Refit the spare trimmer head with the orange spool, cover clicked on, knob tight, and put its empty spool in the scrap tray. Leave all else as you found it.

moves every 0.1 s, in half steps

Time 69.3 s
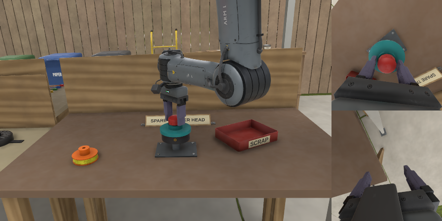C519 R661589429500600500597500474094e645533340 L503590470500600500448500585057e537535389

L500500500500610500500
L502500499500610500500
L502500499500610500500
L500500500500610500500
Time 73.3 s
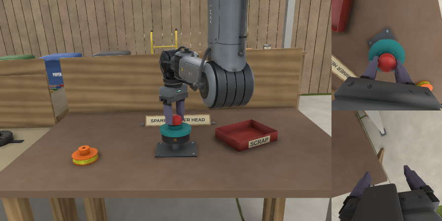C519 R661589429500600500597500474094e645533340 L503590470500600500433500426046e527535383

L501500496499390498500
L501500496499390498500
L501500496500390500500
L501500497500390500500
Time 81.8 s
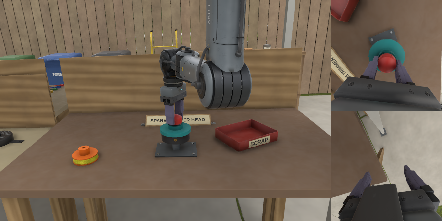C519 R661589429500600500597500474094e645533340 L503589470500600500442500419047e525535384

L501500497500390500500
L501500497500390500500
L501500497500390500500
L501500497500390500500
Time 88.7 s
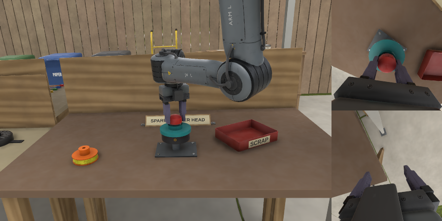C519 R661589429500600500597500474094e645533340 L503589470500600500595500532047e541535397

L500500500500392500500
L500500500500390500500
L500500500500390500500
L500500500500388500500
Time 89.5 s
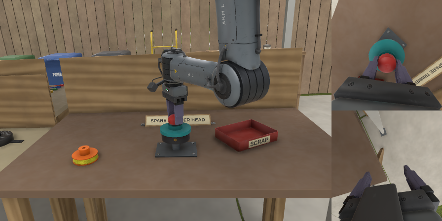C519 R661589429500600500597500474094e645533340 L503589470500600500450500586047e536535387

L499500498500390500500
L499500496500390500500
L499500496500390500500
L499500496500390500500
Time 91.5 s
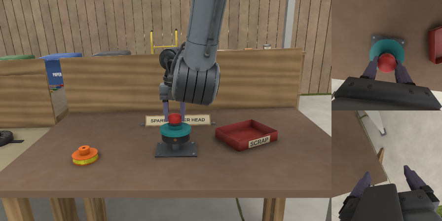C519 R661589429500600500597500474094e645533340 L503588470500600500600500500047e512534389

L500500500500390500500e496500501
L500498500500408500500e498500501
L498498501500450500500
hold
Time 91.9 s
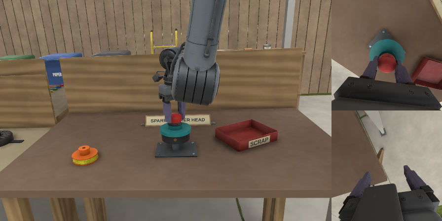C519 R662589429500600500597500474094e645533340 L503588470500600500586500551047e512534390

hold
L500496500500516500500
L498490501500530500500
L496478501500534500500
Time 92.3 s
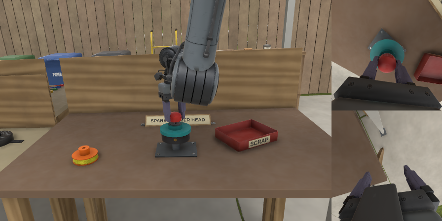C519 R661589429500600500597500474094e645533340 L503586470500600500592500538047e512534389

L491468503500536500500
L472468512500536500500
L448474521500536500500
L426486531500536500500
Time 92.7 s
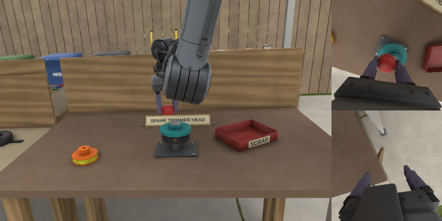C519 R661589429500600500597500474094e645533340 L497581472500600500599500515047e508533391

L412496538500534500500
L410502538500534500500
L415510535500536500500
L427534528501536502500
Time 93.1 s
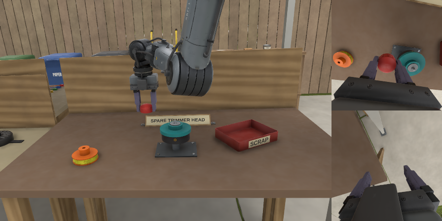C519 R661589429500600500597500474094e645533340 L476582482501600500599499485047e510534403

L440558523501534502500
L459580517501534502500
L472594512501536502500
L486596507501536502500
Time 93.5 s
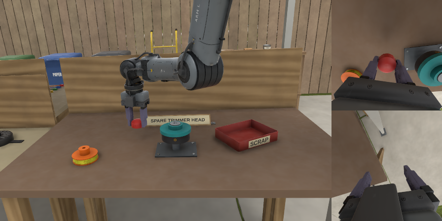C519 R661589429500600500597500474094e645533340 L468600485501600499591499459047e518533415

L493588505501536502500
L496572501501536502500
L498556501501536502500
L500538500503536501500
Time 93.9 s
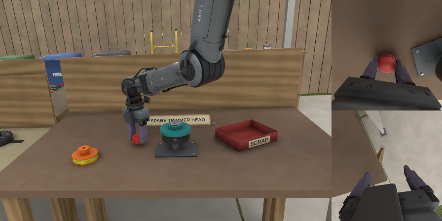C519 R661589429500600500597500474094e645533340 L467615486500600500576500435047e520531420

L500524500502532499500
L499516498500520500500
L500510500
hold
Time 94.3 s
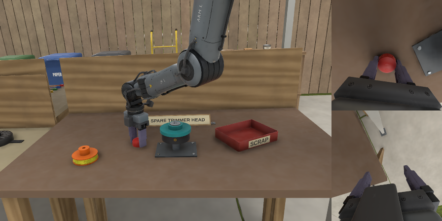C519 R661589429500600500597500474094e645533340 L467617486500600500568500426047e519531420

hold
hold
L500500500500500500500
hold
hold
hold
L500500500500500500527
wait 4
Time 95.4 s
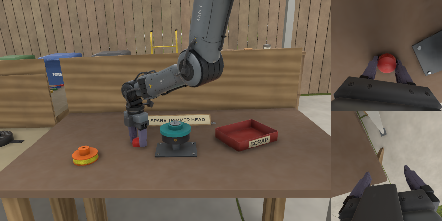C519 R661589429500600500597500474094e645533340 L467617486500600500568500426055e519531420

hold
hold
hold
L500494500
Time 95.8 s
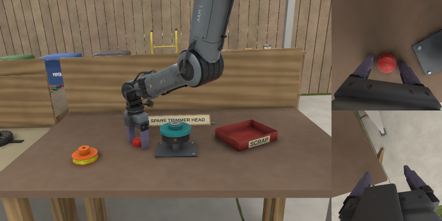C519 R661589429500600500597500474094e645533340 L467617486500600500568500426074e519531420

L500476500500498500500
L502452499
L502424499
L505404496
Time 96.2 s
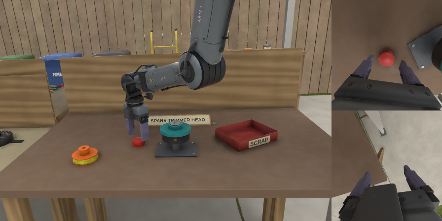C519 R662589429500600500597500474094e645533340 L467607485500600500568500427074e520533416

L513394495
L528400490
L545416482
L561438474
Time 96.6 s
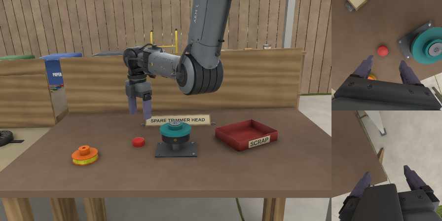C519 R661589429500600500597500474094e645533340 L473586483500600500568501427074e516534406

L580466467
L593488463
L596498460
L588506462
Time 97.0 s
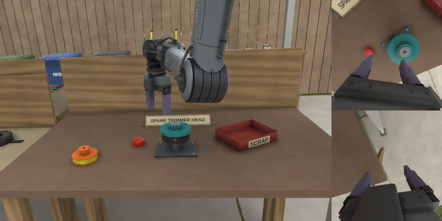C519 R662589429500600500597500474094e645533340 L492581475500600500568500427074e517535391

L572520470
L550534480
L526544491
L509548497
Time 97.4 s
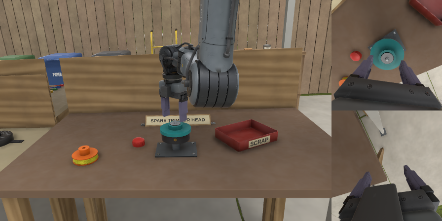C519 R661589429500600500597500474094e645533340 L503588470500600500568500427074e521535384

L502538499
L500526500
L498516501
L500510500
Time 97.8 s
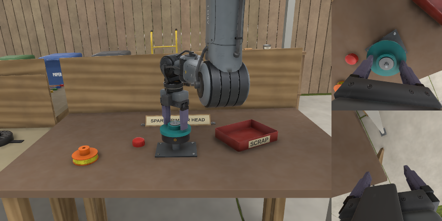C519 R661589429500600500597500474094e645533340 L503594470500600500568500427074e526536385

hold
hold
L498500501500500500460
L498500501500500500460
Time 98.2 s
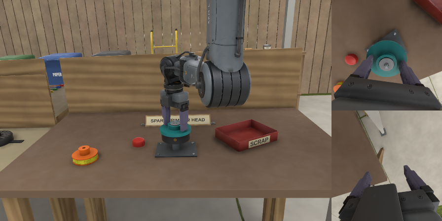C519 R661589429500600500597500474094e645533340 L503595470500600500568500427074e526536386

L500500500500500500460
hold
hold
hold
hold
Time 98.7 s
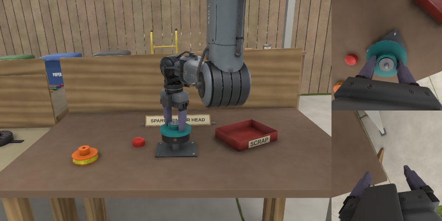C519 R661589429500600500597500474094e645533340 L503595470500600500568500427054e526536386

L500500500500500500460
L501500497500500500490
L499496498500500500490
L499492498500500500490
L500488500
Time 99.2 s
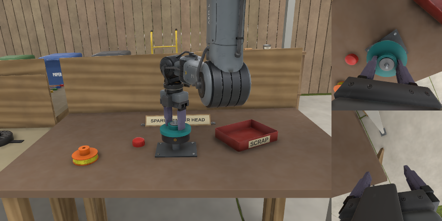C519 R662589429500600500597500474094e645533340 L503595470500600500568500427053e526536385

L500482500
L499476498
L502466499
L492450496e473498490
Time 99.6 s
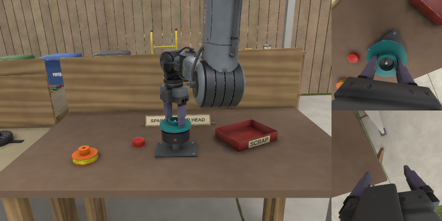C519 R662589429500600500597500474094e645533340 L503589470500600500568500427053e522535384

L480438490e471496489
L458450479
L435470468
L419488457
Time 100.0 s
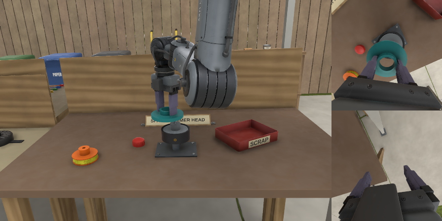C519 R661589429500600500597500474094e645533340 L494579466500600500568500427053e519535381

L408498450
L409512454
L419530459
L435556468
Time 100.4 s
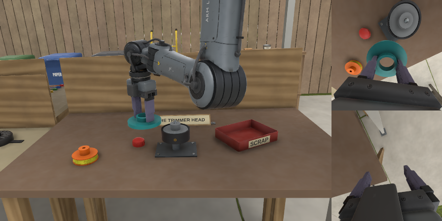C519 R661589429500600500597500474094e645533340 L475581456501600500568500427053e523535382

L451584475
L469600484
L484602491
L495588498
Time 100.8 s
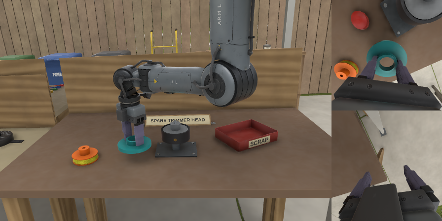C519 R661589429500600500597500474094e645533340 L467601452501600500568500427053e531536392

L500570500
L500548500
L498532501
L498520501
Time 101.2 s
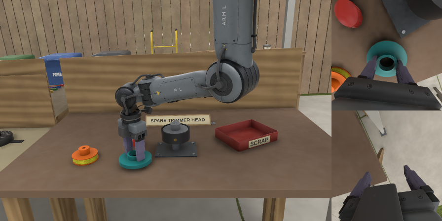C519 R661589429500600500597500474094e645533340 L467613451500600500568500427053e534536398

L501512502
L501506502
hold
hold
L500500500
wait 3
L500500500500500500513
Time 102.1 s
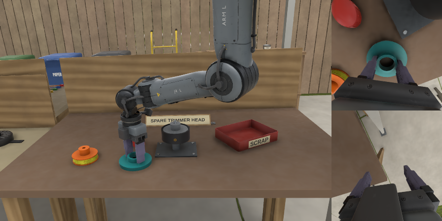C519 R661589429500600500597500474094e645533340 L467614452500600500568500427053e534535399

hold
hold
hold
L500496500
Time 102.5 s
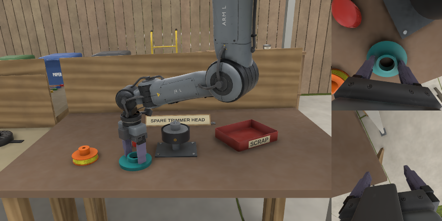C519 R661589429500600500597500474094e645533340 L467614452500600500568500427066e534535399

L500480500
L502458499
L500428500
L503408503
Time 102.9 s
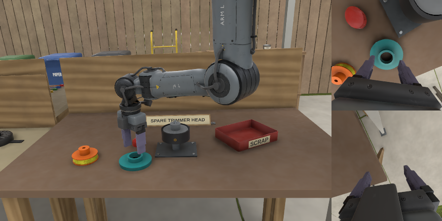C519 R662589429500600500597500474094e645533340 L467602452500600500568501427066e533536394

L514398510
L531404516
L549422525
L565444534
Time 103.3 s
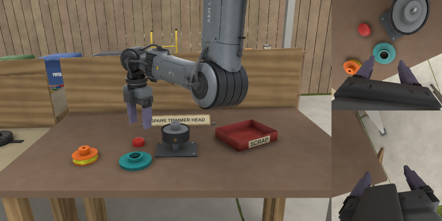C519 R661589429500600500597500474094e645533340 L474585455499600500568501427066e523535383

L581470543
L590490549
L591500548
L586506544
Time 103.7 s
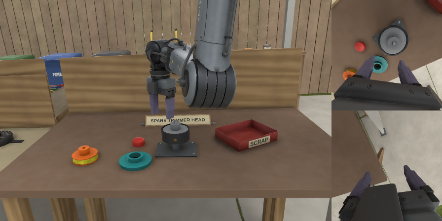C519 R661589429500600500597500474094e645533340 L495581466499600500568500427066e518534381

L568520535
L545534524
L522546513
L508548504
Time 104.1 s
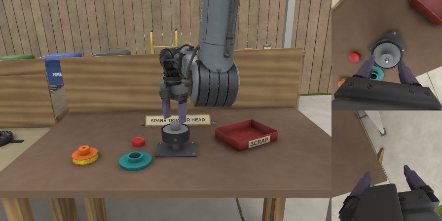C519 R661589429500600500597500474094e645533340 L503589470500600500568500427066e521535385

L502540499
L502528499
L498518501
L498510501
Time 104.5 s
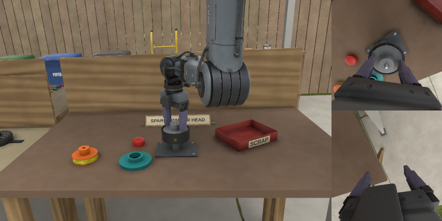C519 R661589429500600500597500474094e645533340 L503595470500600500568500427066e526536386

L499504498
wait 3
L500500500500500500460
L500500500500500500460
L500500500500500500460
hold
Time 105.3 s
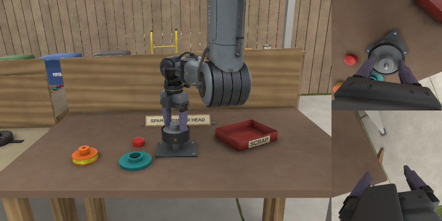C519 R661589429500600500597500474094e645533340 L503595470500600500568500427066e527536386

hold
L500500500500500500460
L500500500500500500462
hold
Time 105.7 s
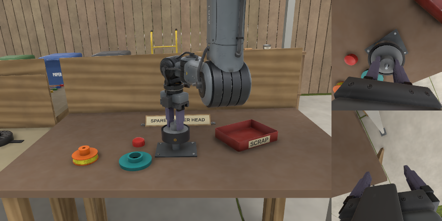C519 R661589429500600500597500474094e645533340 L503595470500600500568500427037e527536386

L500496500
L498478501
L500454500
L500432500
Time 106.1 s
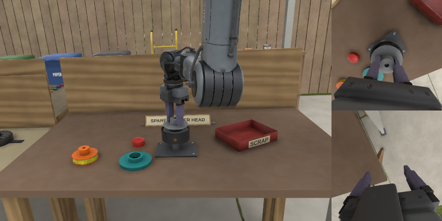C519 R661589429500600500597500474094e645533340 L503588470500600500568501427037e523535385

L503420501
L512428504e455494499
L531446508
L562470514
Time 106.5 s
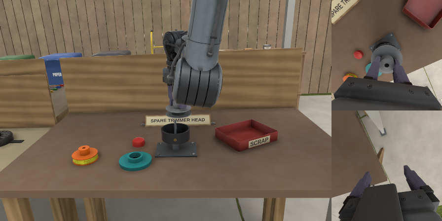C519 R661589429500600500597500474094e645533340 L508574471500600500568501427037e512534384

L588488520
L602496525
L607498526
L607500526
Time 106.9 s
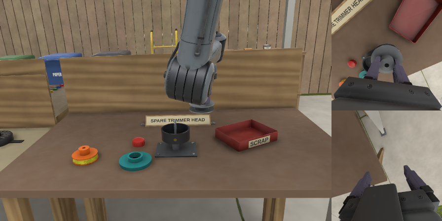C519 R661589429500600500597500474094e645533340 L531574476499600500568501427037e510534391

L609502525
L609506527
L607512526
L604524525
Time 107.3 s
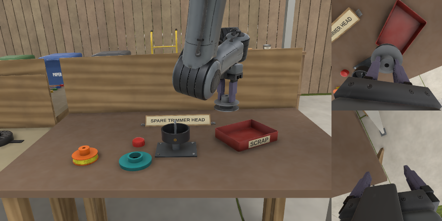C519 R661589429500600500597500474094e645533340 L554576481499600500568501427037e515534402

L599536522
L585550519
L565562515
L539560509
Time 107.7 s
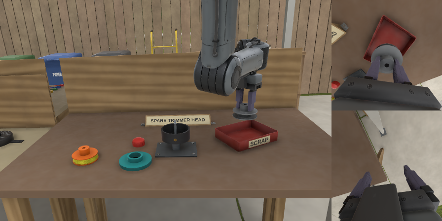C519 R662589429500600500597500474094e645533340 L571588484499600500568500427037e528535408

L518550504
L507536502
L502524499
L500512500
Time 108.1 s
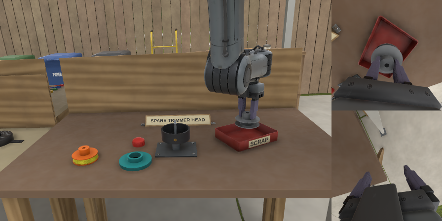C519 R661589429500600500597500474094e645533340 L573595485500600500568500427037e534535406

hold
hold
hold
hold
L498520501
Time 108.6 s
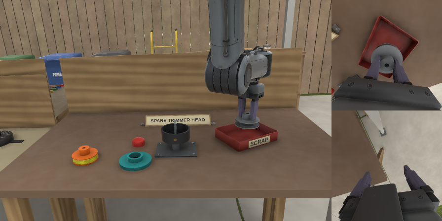C519 R661589429500600500597500474094e645533340 L573595485500600500568500427037e534535406

L498542501
L501552497
L502552499
L500540500
